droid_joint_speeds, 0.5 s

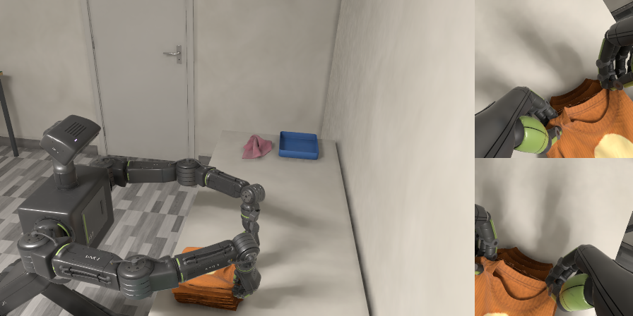R joints 94 16 -88 47 103 -86 41, 585 -81 878, -59 30 -75, 79 1 -61, 0, tips 16 48 121, 21 56 124, 4 57 125, -12 53 121, -28 55 109. L joints 93 10 -86 45 101 -91 44, 565 38 883, -64 -26 -72, -75 2 66, 0, tips 15 -45 122, 20 -58 125, 4 -55 124, -12 -52 121, -28 -54 110. Torso joints 287. Base. Camera 671 -1021 1827, -9 88 -47, 99 12 4

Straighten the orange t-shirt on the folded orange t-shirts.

[0.01, 0.01, 0.01, 0.02, -0.03, 0.04, 0.00, 0.75, -0.003, -0.059, 0.016, 0.001, 0.035, 0.009, -0.001, 0.026, 0.004, 0.000, 0.027, 0.001, 0.001, 0.023, 0.001, 0.02, 0.02, 0.01, 0.03, -0.04, 0.04, 0.00, 0.75, -0.004, 0.061, 0.014, 0.002, -0.037, 0.009, -0.001, -0.029, 0.006, -0.001, -0.027, 0.001, -0.001, -0.028, 0.000, 0.000, 0.000, 0.000, 0.000]
